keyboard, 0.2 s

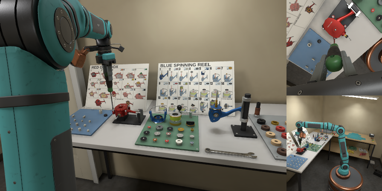R -189 190 848, 0 100 0, 62 1 -79, 31. Base. Camera 430, -2 33 94, 100 7 0

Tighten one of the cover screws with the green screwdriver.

> f3 e2 x31
